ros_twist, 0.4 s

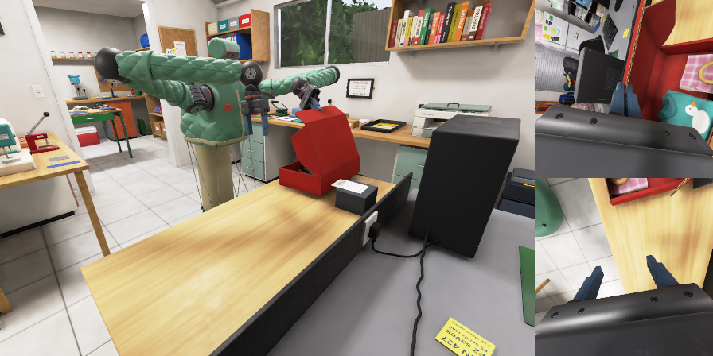R 734 -365 262, 11 0 -99, 99 -2 11, 76. L 823 -75 319, 80 -42 -43, -48 1 -88, 2. Base. Camera 1409 -1026 468, -63 67 -39, 73 68 -2

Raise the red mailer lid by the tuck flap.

right_twist: {linear: {x: 0.000, y: 0.000, z: 0.000}, angular: {x: 0.00, y: 0.00, z: 0.00}}
right_gripper: {position: 0.076}
left_twist: {linear: {x: 0.045, y: 0.001, z: -0.012}, angular: {x: 0.01, y: 0.16, z: 0.00}}
left_gripper: {position: 0.004}
cmd_vel: {linear: {x: 0.000, y: 0.000}, angular: {z: 0.000}}
